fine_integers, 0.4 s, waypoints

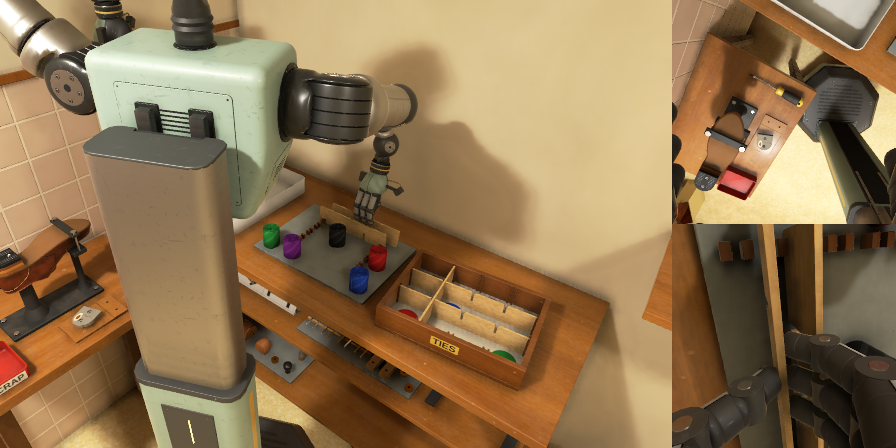R 565 -239 76, -28 13 -95, -87 38 31, 0, tips 0 -9 144, 23 7 146, 0 7 146, -23 7 146. L 373 374 506, 0 0 -100, 0 -100 0, 126, tips 0 76 145, 23 -74 147, 0 -74 147, -23 -74 147. Base. Camera -703 -396 951, 80 16 -58, 22 -97 4
56516,-23910,7599,16126,-24685,-3922,0,0,-944,14372,2303,670,14614,0,680,14635,-2303,709,14586,37282,37377,50650,31394,-4,-35,12610,0,7575,14486,2303,-7409,14653,0,-7409,14653,-2303,-7409,14653,0,0,0

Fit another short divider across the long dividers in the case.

56169,-24281,15427,16431,-24456,-3870,0,0,1965,12496,2303,-909,13837,0,-988,13863,-2303,-886,13788,37253,37319,50671,31393,-3,-40,12610,0,7574,14486,2303,-7410,14652,0,-7410,14652,-2303,-7410,14652,-3,-3,1
